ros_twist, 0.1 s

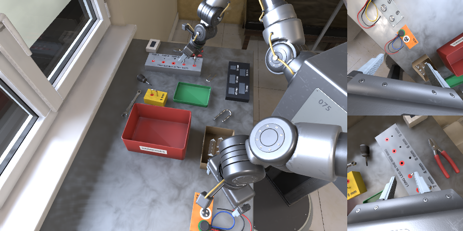R 221 -680 107, 26 -42 -87, -85 -53 0, 48. L 457 -17 258, 0 0 -100, 0 -100 0, 110. Camera 623 72 846, -22 -51 -83, -90 44 -4

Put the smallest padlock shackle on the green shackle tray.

right_twist: {linear: {x: -0.061, y: -0.026, z: -0.020}, angular: {x: -0.15, y: -0.18, z: 0.65}}
right_gripper: {position: 0.048}
left_twist: {linear: {x: 0.000, y: -0.001, z: 0.000}, angular: {x: 0.00, y: 0.00, z: 0.00}}
left_gripper: {position: 0.110}
